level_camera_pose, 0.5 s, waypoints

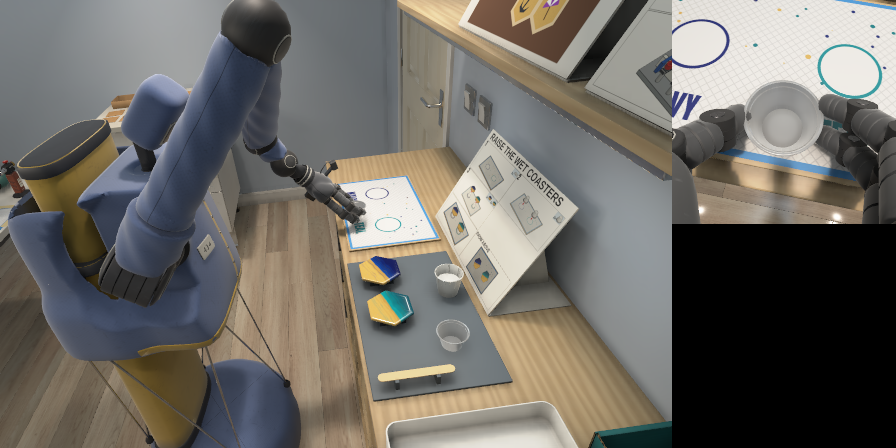R -7 703 1153, 68 71 17, 24 1 -97, 57, tips 0 -40 177, 15 39 178, -15 39 178. Base. Camera 746, -5 55 83, 100 8 0
R498676538568571517524501403057t500500500i500500500m500500500 B500500500

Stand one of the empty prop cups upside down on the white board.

R498676538568571517524501403035t500509499i500492499m500493499
